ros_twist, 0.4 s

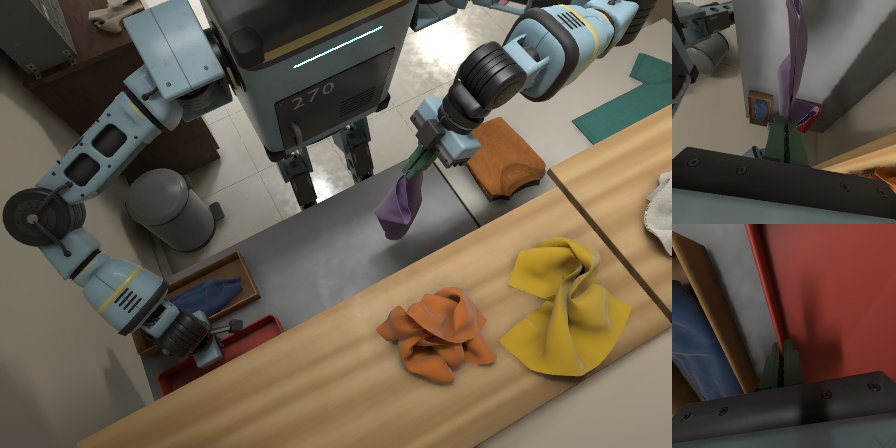R 360 -485 47, 0 0 -100, 100 0 0, 4. L 335 25 385, 0 -53 -85, 100 -1 0, 3. Base. Camera 610 -234 1045, -35 13 -93, 47 88 -6

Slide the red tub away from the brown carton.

right_twist: {linear: {x: 0.000, y: 0.150, z: 0.000}, angular: {x: 0.00, y: 0.00, z: 0.00}}
right_gripper: {position: 0.004}
left_twist: {linear: {x: 0.000, y: 0.000, z: 0.000}, angular: {x: 0.00, y: 0.00, z: 0.00}}
left_gripper: {position: 0.004}
cmd_vel: {linear: {x: 0.000, y: 0.000}, angular: {z: 0.000}}
